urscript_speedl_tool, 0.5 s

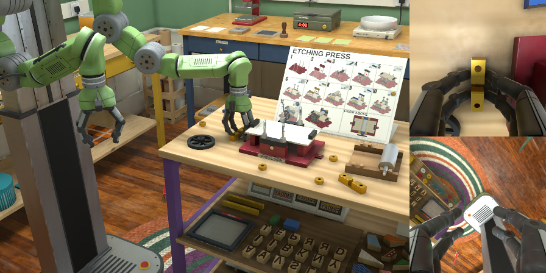R -297 519 1092, 0 100 0, -95 0 -31, 48, tips 18 -32 146, 18 32 147, -18 32 146, -18 -32 147. L 95 697 1474, 0 100 0, 81 0 -58, 18, tips 19 16 147, 18 -17 147, -18 -19 146, -18 19 146. Base. Camera 715, -2 43 90, 100 4 0

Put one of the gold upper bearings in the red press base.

speedl(in_tool([0.000, 0.000, 0.000, 0.00, 0.00, 0.00]), a=5) # right
rq_move(158) # right
set_thumb([0.000, 0.000, 0.000]) # right
set_index([0.000, 0.000, 0.000]) # right
set_middle([0.000, 0.000, 0.000]) # right
set_ring([0.000, 0.000, 0.000]) # right
speedl(in_tool([0.000, 0.000, 0.000, 0.00, 0.00, 0.00]), a=5) # left
rq_move(255) # left
set_thumb([-0.002, -0.065, -0.044]) # left
set_index([0.000, 0.091, -0.068]) # left
set_middle([0.000, 0.095, -0.065]) # left
set_ring([0.000, -0.094, -0.064]) # left
set_base([0.000, 0.000, 0.000])
